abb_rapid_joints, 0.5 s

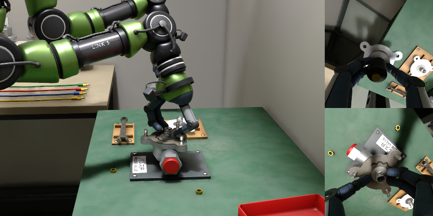R joints -24 -3 104 -30 -89 -113, 439 -99 84, -10 10 -99, -69 71 14, 29, tips 0 -24 129, 12 23 130, -12 23 131. L joints 26 1 105 41 -102 99, 458 324 121, 0 1 -100, 42 -91 0, 26, tips 0 21 144, 12 -22 146, -12 -22 146. Torso joints 723. Base. Camera 366 -1021 457, 6 95 -32, 100 -6 0
T_ROB_R: MoveAbsJ [-24.4,-2.9,103.7,-30.0,-88.7,-112.6], vmax, fine, tool0;
T_ROB_R: g_MoveTo 29.4;
T_ROB_R: Set_thumb [0.0,-23.7,129.2];
T_ROB_R: Set_index [11.5,22.9,130.4];
T_ROB_R: Set_middle [-11.5,22.8,130.9];
T_ROB_L: MoveAbsJ [25.5,0.8,104.8,40.8,-102.2,99.4], vmax, fine, tool0;
T_ROB_L: g_MoveTo 26.1;
T_ROB_L: Set_thumb [0.0,21.3,144.1];
T_ROB_L: Set_index [11.5,-22.0,146.3];
T_ROB_L: Set_middle [-11.5,-21.9,146.4];
Set_torso [722.7];
Set_base [0.0,0.0,0.0];

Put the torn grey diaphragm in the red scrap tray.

T_ROB_R: MoveAbsJ [-24.4,-3.0,103.7,-30.0,-88.6,-112.5], vmax, fine, tool0;
T_ROB_R: g_MoveTo 13.6;
T_ROB_R: Set_thumb [0.0,-14.9,129.2];
T_ROB_R: Set_index [11.5,14.3,130.4];
T_ROB_R: Set_middle [-11.5,14.2,130.3];
T_ROB_L: MoveAbsJ [25.5,0.8,104.9,40.9,-102.3,99.4], vmax, fine, tool0;
T_ROB_L: g_MoveTo 11.4;
T_ROB_L: Set_thumb [0.0,-3.4,133.0];
T_ROB_L: Set_index [11.5,2.0,136.4];
T_ROB_L: Set_middle [-11.5,1.8,137.4];
Set_base [0.1,0.0,0.0];
